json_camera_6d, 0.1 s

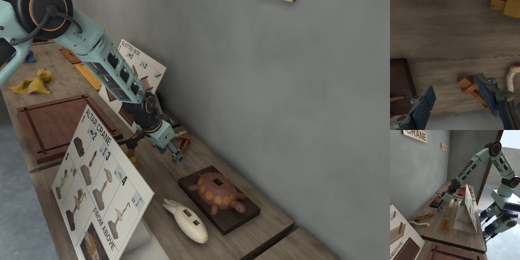R -84 82 998, 23 54 81, -77 -42 49, 70. Base. Camera 691, 6 -84 -55
{"arm": {"position": [-0.084, 0.082, 0.998], "rotation": [-0.602, 0.731, -0.322, -0.766, -0.415, 0.491], "gripper": 0.070}, "base": [0.000, 0.000, 0.000]}

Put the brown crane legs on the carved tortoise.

{"arm": {"position": [-0.078, 0.074, 1.008], "rotation": [-0.401, 0.854, -0.330, -0.902, -0.307, 0.303], "gripper": 0.070}, "base": [0.000, 0.000, 0.000]}
